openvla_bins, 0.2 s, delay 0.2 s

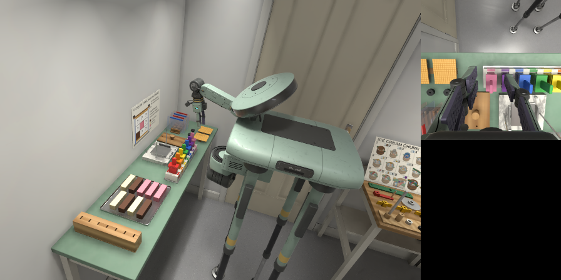R -62 -102 1514, 5 87 49, -27 49 -83, 45. Base. Camera 947, 14 -84 -53

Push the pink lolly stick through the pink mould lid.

132 128 127 128 128 128 160 128 128 128
